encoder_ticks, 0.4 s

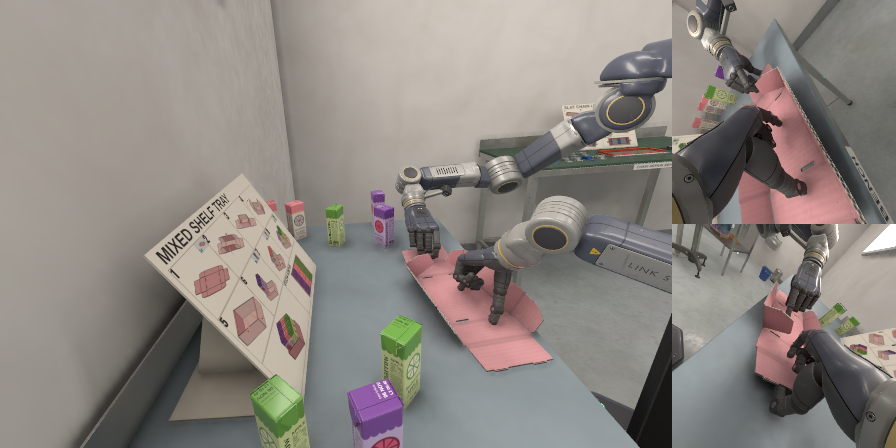R joints 34 55 -55 51 94 -88 -88, 545 -153 887, -1 26 -97, -4 96 26, 29, tips 16 17 107, 16 78 108, 6 44 74, -10 40 66, -21 39 59. L joints 37 49 -72 89 63 -66 -48, 511 49 894, 25 3 -97, -14 99 -1, 68, tips 16 11 122, 15 -101 125, 6 -43 74, -10 -40 67, -21 -39 60. Torso joints 602. Base. Camera 774 585 1293, 1 -93 -37, -100 2 -7
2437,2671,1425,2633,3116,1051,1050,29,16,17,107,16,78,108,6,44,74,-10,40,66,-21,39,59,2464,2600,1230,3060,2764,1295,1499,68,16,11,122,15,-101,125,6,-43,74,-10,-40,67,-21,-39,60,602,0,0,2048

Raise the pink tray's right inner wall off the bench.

2432,2661,1482,2551,3225,1003,969,29,16,17,107,16,78,108,6,44,74,-10,40,66,-21,39,59,2457,2598,1221,3042,2756,1294,1496,54,19,8,123,18,-92,127,6,-44,74,-10,-40,67,-21,-39,60,601,0,0,2048
